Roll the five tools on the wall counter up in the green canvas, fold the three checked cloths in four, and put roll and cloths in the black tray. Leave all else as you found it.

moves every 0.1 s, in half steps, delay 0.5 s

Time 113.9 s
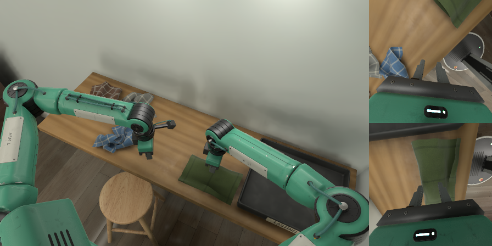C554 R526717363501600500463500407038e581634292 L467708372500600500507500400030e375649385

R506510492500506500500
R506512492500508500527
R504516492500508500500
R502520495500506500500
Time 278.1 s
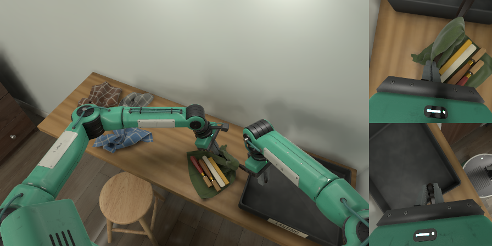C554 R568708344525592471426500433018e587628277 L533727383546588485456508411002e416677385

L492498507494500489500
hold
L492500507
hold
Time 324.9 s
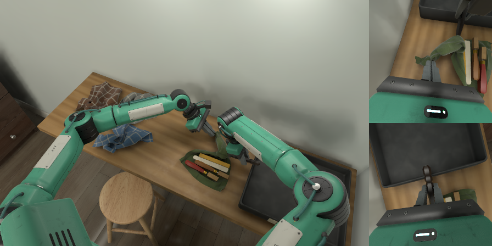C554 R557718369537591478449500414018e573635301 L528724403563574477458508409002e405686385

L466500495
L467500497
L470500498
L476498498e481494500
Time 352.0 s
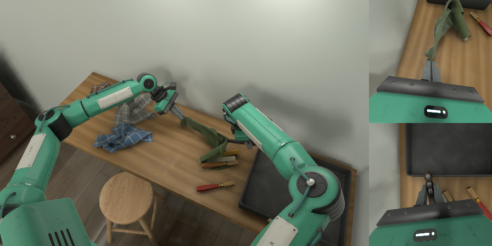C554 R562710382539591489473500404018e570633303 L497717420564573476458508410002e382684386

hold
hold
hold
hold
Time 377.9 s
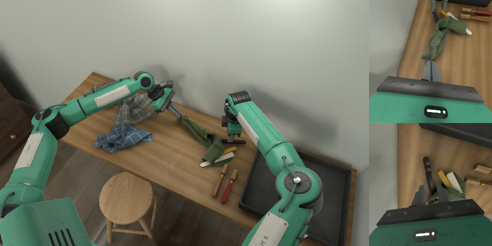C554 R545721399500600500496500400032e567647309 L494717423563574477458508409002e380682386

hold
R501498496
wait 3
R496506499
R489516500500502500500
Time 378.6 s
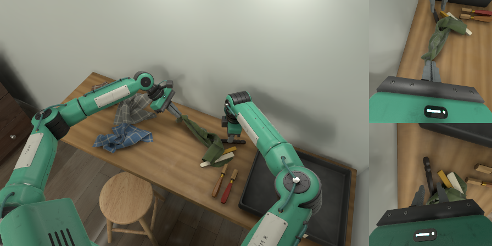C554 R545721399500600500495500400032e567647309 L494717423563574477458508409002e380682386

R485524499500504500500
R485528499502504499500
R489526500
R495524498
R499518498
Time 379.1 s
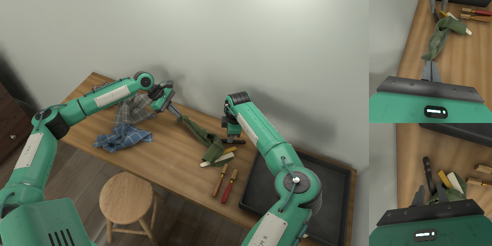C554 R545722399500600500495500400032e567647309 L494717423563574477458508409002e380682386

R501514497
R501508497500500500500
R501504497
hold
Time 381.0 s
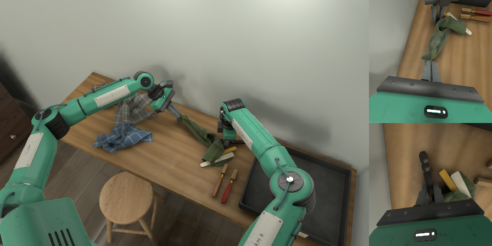C554 R542731399500600500493500400018e566652311 L494717423563574477458508409002e380682386

R510468492 L499482498
R510468492e499486498 L499480498
R507470491e499484496 L499480498
R509468488 L497480499
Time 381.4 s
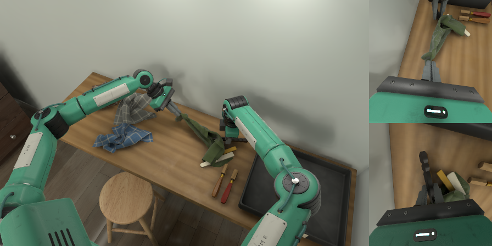C554 R544725398500600500493500400018e568649310 L494714423563574477458508409002e380681386

R509466488 L497480499
R511468490 L497478499
R511466490 L497478499
R511466490 L497478499
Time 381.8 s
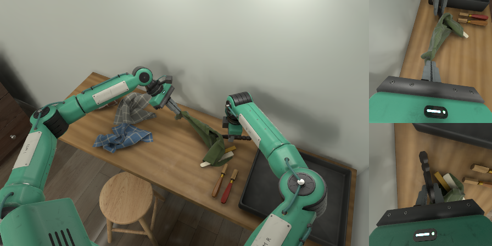C554 R546718397500600500493500400018e569644307 L493710423563574477458508409002e380680386

R509466490 L497478499
R511466490 L498476501
R511466488 L498476501
R511468488 L497478499
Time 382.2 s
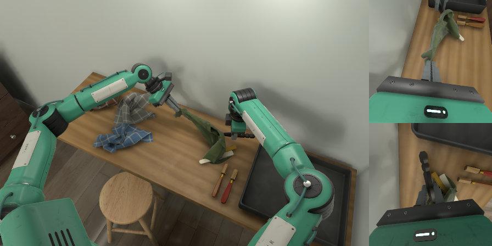C554 R548712395500600500493500400018e571641305 L493706423563574477458508409002e380678386

R511472490 L497480499
R509478490 L496484501
R508484493 L496488501
L496492501
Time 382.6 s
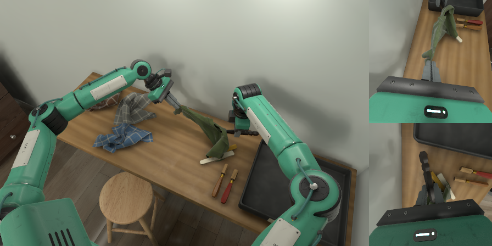C554 R550706394500600500493500400018e572639303 L493702424564574477458508409002e380677387

hold
hold
hold
hold
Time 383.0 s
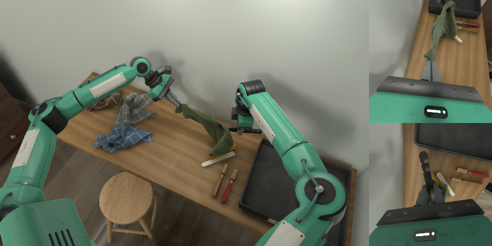C554 R551701392500600500493500400018e573636301 L493699423564574477458508409002e381675387

hold
hold
hold
hold
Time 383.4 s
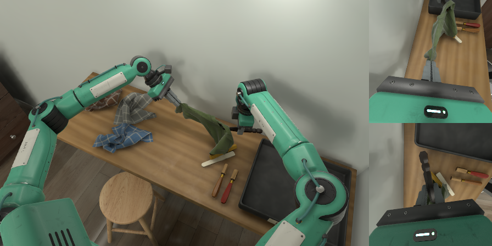C554 R551700392500600500493500400018e573636301 L494699423564574477458508409002e381675387

hold
hold
L492498503
L489498504
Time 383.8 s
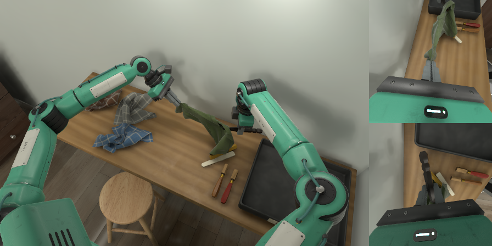C554 R551700392500600500493500400018e573636301 L494699423564574477458508410002e381675387

L485498505
R504500494 L482498509
L480498509
L481498511
L481498511e496490501
L481496511e493494498
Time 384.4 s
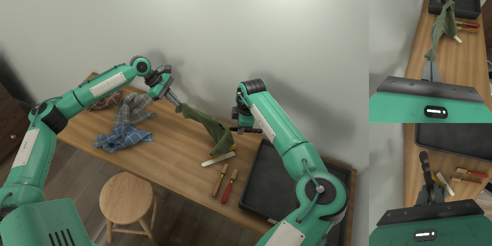C554 R551700392499600500493500400018e573636301 L493699424564574477458508410002e380675387

L481496511e496496499
L482498509
hold
hold
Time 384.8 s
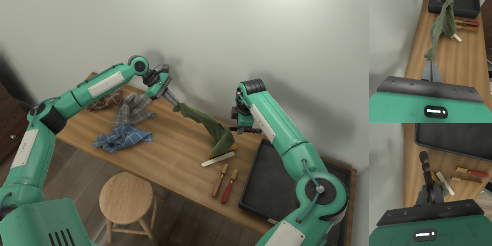C554 R550700392499600501493501400018e573636301 L491699424564573476458508410002e379675387

L486498509
hold
hold
hold
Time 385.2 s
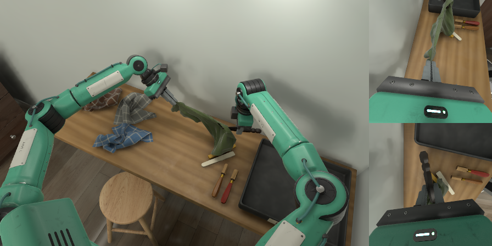C554 R550700393499600501493501400018e573636301 L490699425564573476458508410002e378674387

L484498508
L480498509
L477496512
L476496515
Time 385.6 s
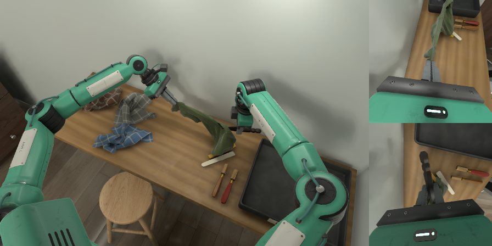C554 R550700393499600501493501400018e573636301 L490699425564573476458508410002e378674387

L474498516
L472498516
L470496517
L470496517
L474496516
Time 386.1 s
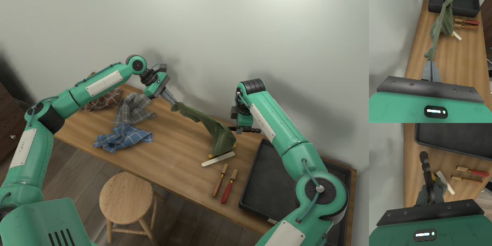C554 R550700393498600501493501400018e573636301 L489699426564573476457508410002e378675386

L476496515
hold
hold
hold
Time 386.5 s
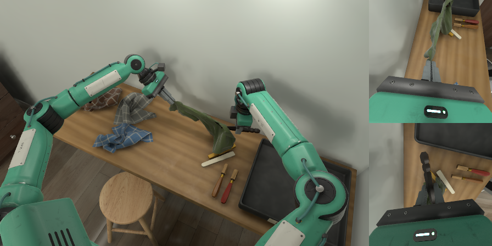C554 R549700393498600501493501400019e573636301 L487699426564573476457508410002e377675386

hold
hold
L477496514
L474496516
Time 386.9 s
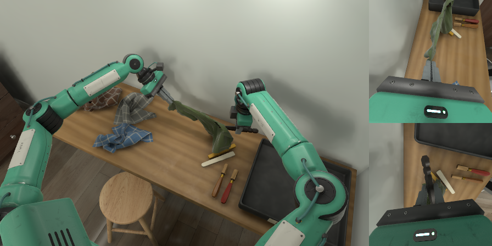C554 R549700393498600501492501400018e573636301 L486699427564573476457508410002e376675386

L470496517
L468496518
L469496519
L469496519
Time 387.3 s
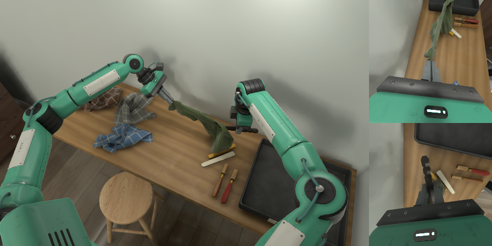C554 R549700393498600501492501400018e573636301 L486699427564573476457508410002e376675386

L469496519
L470496517
L472496516
hold
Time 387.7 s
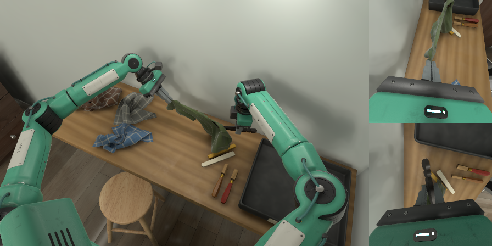C554 R549700393498600501492501400019e573636301 L485699428564573476457508410002e375675386

L477496514
hold
hold
hold
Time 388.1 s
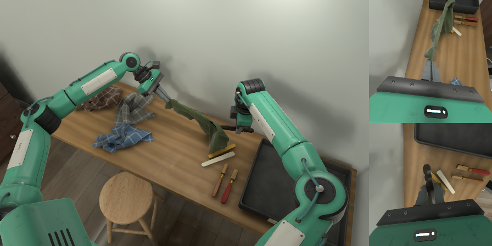C554 R549700393498600501492501400018e573636301 L482699429564573476457507410002e374675386

hold
hold
hold
hold
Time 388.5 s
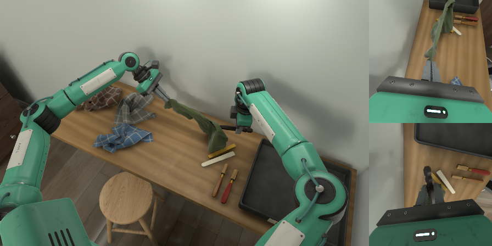C554 R549700393498600501492501400018e573636301 L482699429564573476457508410002e374675386

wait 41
L484498510
L490498508
L499496503
L504496501
L506496500
L506496498
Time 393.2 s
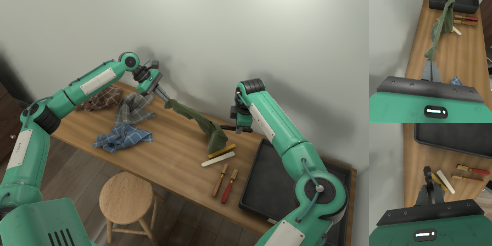C554 R549700393498600501492501400018e573636301 L482699429564573476457508410002e374675386

L504496499
L502498499
L498498501
hold
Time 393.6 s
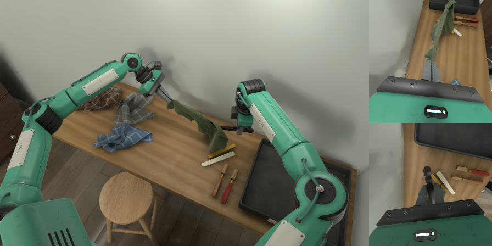C554 R550700393499600501492501400018e573636301 L485699428564573476458508410002e376675386

hold
hold
hold
hold
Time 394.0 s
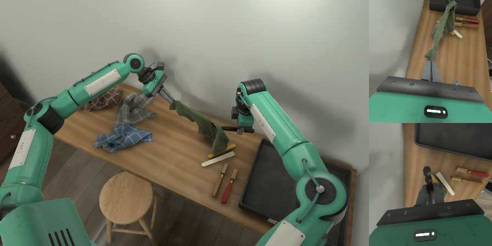C554 R551700392499600500492500400018e573635301 L487699427564574477458508410002e377675386

R491494493499496498500 L492494503
R473488490499492498500 L492492503
R451482487499486498500 L492492503
R435482485499480498500 L494492500
R421488485500478500500e476486517
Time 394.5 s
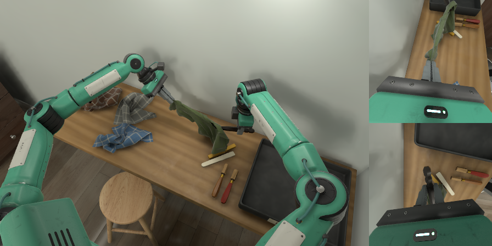C554 R551700392499600500492500400018e573635301 L487699427564573477458508410002e377675386

R412496486500478500500 L495500498e500496500
R407504488498478501500 L490504497
R409506489500478500500 L488506496
R430510488500478500500 L490510495
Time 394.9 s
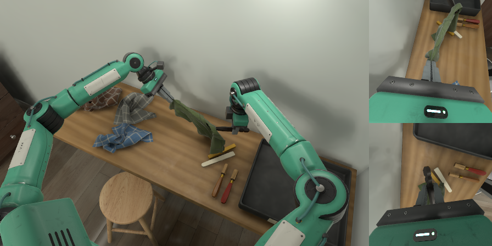C554 R542697391500600500501500400018e571633301 L486698428563574477458508409002e377675386

R455514492501480502500 L496512495
R485526501499480504500 L501516496
R510538509499480504500 L504520494
R526550519499480503500 L507526495
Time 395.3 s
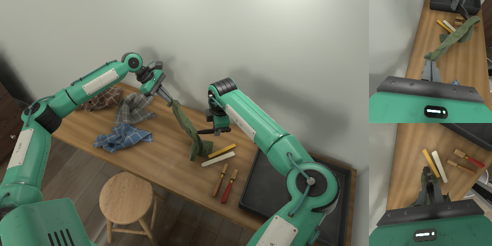C554 R523698388501600500517500401018e566631305 L484698428563574477458508409002e375674386

R531556523499480503500 L507530495
R531556523499480503500 L507530495
R531548521501482502500 L506528494
R530542519501484502500 L508526493
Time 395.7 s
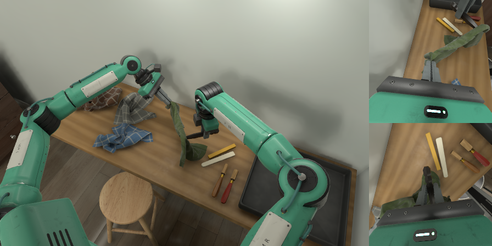C554 R518702388499600500529500404018e564633307 L484702427563574477458508409002e374676386

R532538518501486502500 L511524494
R532534518498486501500 L511524494
R529532517498486501500 L511524494e513506502
R527528516500486500500 L509522497
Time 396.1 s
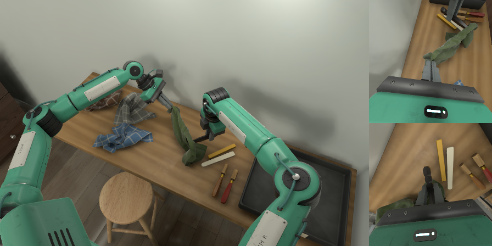C554 R524714394497600498543500410018e565642310 L485708427563574477458508409002e375679385

R524526513500486500500 L509518497
R523522511500488500500 L509518495
R520520510500490500500 L507516495
R515514507502494499500 L506514498
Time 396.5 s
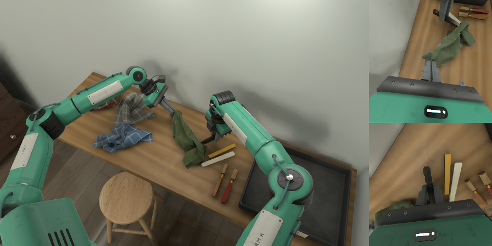C554 R531723399496600497553499416018e563651313 L487715426563574477458507409002e376682385

R510512505502496499500 L506510498
R507508502500496500500 L505506496
R504504501 L503504497
R502500499500498500500
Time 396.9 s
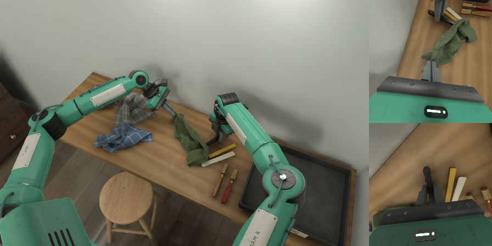C554 R536728402496600496561500421018e562655315 L489719426563574477458508409002e377684385

L499498498
hold
hold
hold
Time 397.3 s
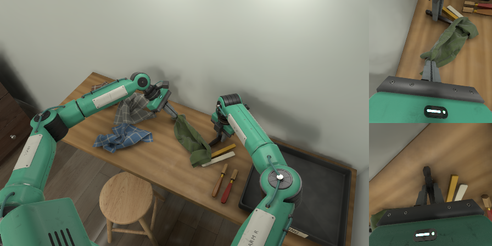C554 R537730403496600496563500422018e561657315 L490721426563574477458508409002e378684385

hold
L501498497
hold
hold
R501498496500500500510
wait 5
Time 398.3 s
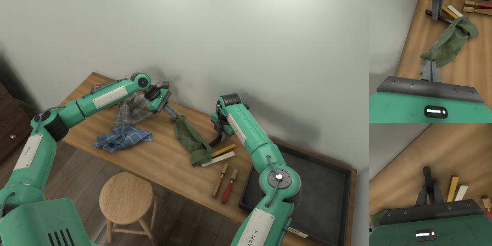C554 R537731404496600497563500423018e561657316 L490721426563574477458508409002e378685385

R494498494
R487498488502500499500
R480500479503500497500
R474500475505500496500e507486495
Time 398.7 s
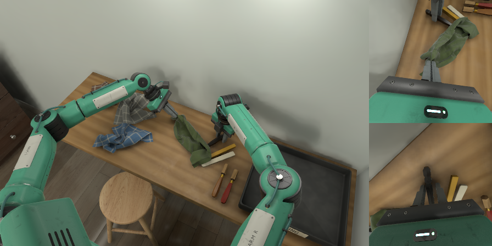C554 R538731403496600496563500423028e561657315 L490721426563574477458508409002e378685385

R472498476505500496500
R476498479503500497500
R481498483
R487500488 L501498497
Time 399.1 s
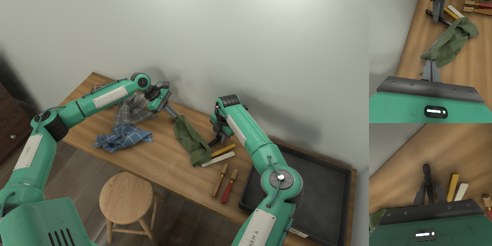C554 R535731401497600497563500423028e563656314 L490721426563574477458508409002e378685385

R495500491500500500500
hold
hold
hold
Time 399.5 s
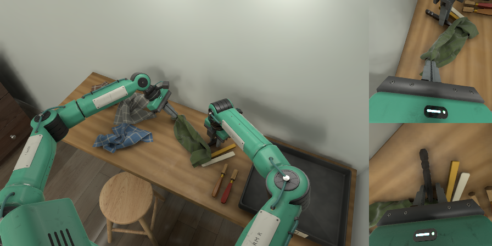C554 R530731397500600500563500423028e564653313 L490721426563574477458508409002e378685385

R499498498500500500472
hold
hold
hold
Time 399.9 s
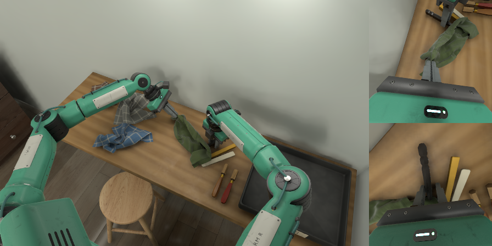C554 R529731397500600500563500423028e565652313 L490721426563574477458508409002e378685385

hold
hold
R502494495
R504488492
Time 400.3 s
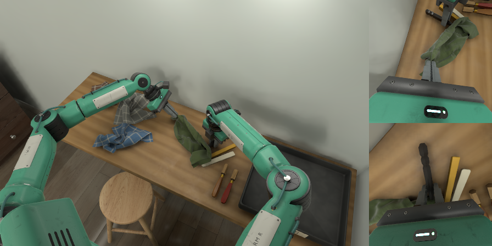C554 R529731397500600500563500423018e564652313 L490721426563574477458508409002e378685385

R505482490
R505478490
R507476489
R507476489
R505478490
R505482490
R504486492
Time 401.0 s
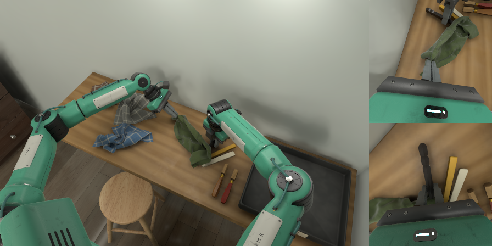C554 R530729396500600500563500423018e565651312 L490721426563574477458508409002e378685385

R504490494
R502494495
hold
hold
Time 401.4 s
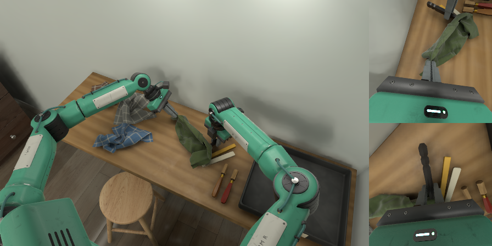C554 R531724394500600500563500423018e567648310 L490721426563574477458508409002e378685385

hold
L497496499
L496496501
L492496503
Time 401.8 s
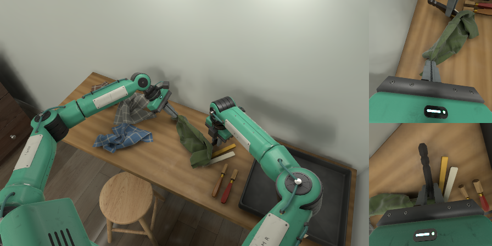C554 R531723393500600500563500422018e568648309 L490721426563574477458508409002e378685385

L491498503
L489498506
L491498505
L492496503
L494496500
